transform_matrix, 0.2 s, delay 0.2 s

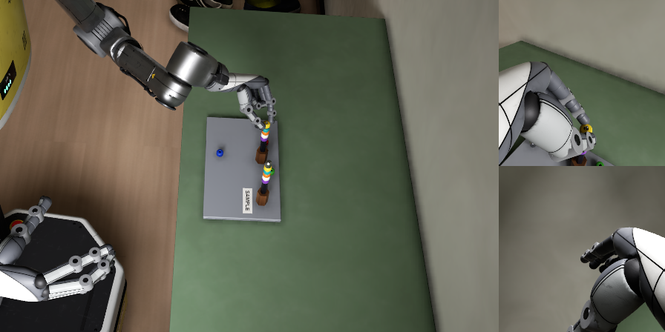R 362 -419 558, 54 84 7, 84 -54 -4, 104, tips 9 -10 133, 25 112 135, 7 113 135, -11 113 131. L 614 162 155, 50 -40 -76, -62 -78 0, 4, tips 16 -35 134, 18 -62 136, 7 -47 71, -11 -46 62. Base. Camera 586 -930 1444, 0 60 -80, 99 11 9
right matrix: -0.007 0.839 0.544 0.362 -0.083 -0.543 0.836 -0.419 0.997 -0.039 0.074 0.558; gripper: 0.104; thumb: 0.009 -0.010 0.133; index: 0.025 0.112 0.135; middle: 0.007 0.113 0.135; ring: -0.011 0.113 0.131
left matrix: 0.597 -0.623 0.505 0.614 -0.476 -0.782 -0.402 0.162 0.646 0.000 -0.764 0.155; gripper: 0.004; thumb: 0.016 -0.035 0.134; index: 0.018 -0.062 0.136; middle: 0.007 -0.047 0.071; ring: -0.011 -0.046 0.062
base: 0.000 0.000 0.000

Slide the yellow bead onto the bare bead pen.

right matrix: -0.008 0.839 0.544 0.362 -0.082 -0.542 0.836 -0.419 0.997 -0.038 0.074 0.558
left matrix: 0.597 -0.624 0.505 0.615 -0.476 -0.782 -0.403 0.162 0.646 0.000 -0.764 0.155; thumb: 0.016 -0.034 0.134; index: 0.017 -0.063 0.135
